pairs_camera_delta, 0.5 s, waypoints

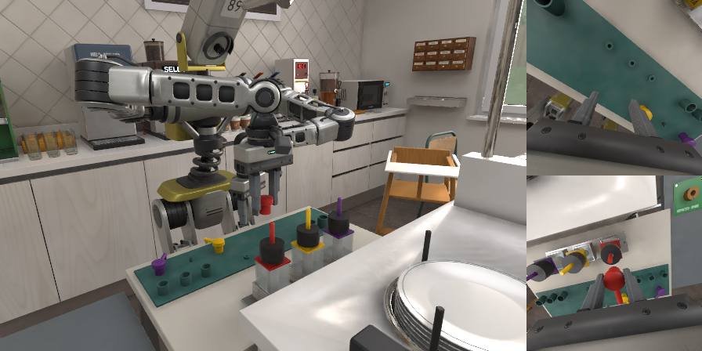R 4 52 660, 2 95 30, -81 19 -55, 32. L -39 116 936, 2 95 30, -52 27 -81, 54. Base. Camera 1279, -2 -95 -30

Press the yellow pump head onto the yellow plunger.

R: position x=+14 y=+6 z=-9 rotation rx=-0.4 ry=+0.0 rz=-0.3 grip=-10 | L: position x=-7 y=+14 z=+15 rotation rx=-0.2 ry=-5.1 rz=-1.6 | base forward=+0 left=+0 turn_left=+0.0
